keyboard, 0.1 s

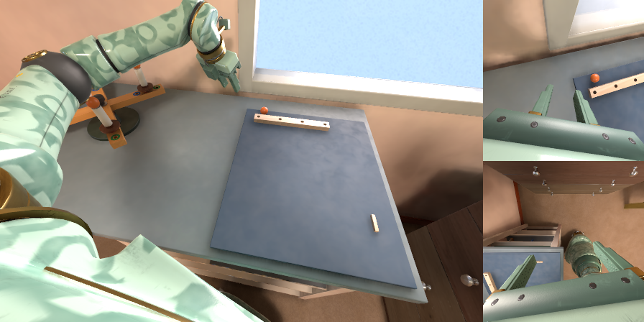R 456 176 -11, 0 100 0, 5 0 -100, 110. L -35 324 557, 28 90 33, 79 -3 -61, 40. Base. Head 30 52. Camera 433, 0 79 62, 100 0 0

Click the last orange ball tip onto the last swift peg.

L> d22 f9 s1 k1 q1 j1
